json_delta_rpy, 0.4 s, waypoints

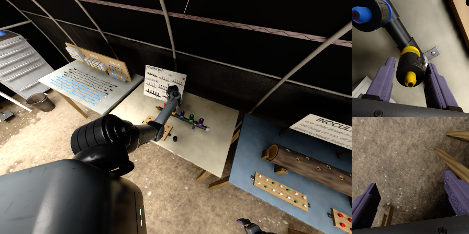R 469 -163 925, 0 0 -100, 0 100 0, 94. L 344 689 933, 0 0 -100, -100 -5 0, 44. Base. Head 73 55. Camera 181 69 1720, 16 55 -82, 96 -29 0

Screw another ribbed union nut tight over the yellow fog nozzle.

{"right": {"position": {"x": 0.0, "y": -0.1, "z": 0.0}}, "left": {"position": {"x": 0.5, "y": -1.0, "z": -0.6}, "rotation": {"roll": -0.1, "pitch": -0.1, "yaw": 50.6}}, "base": {"forward": -0.1, "left": 0.1, "turn_left": 0.0}}
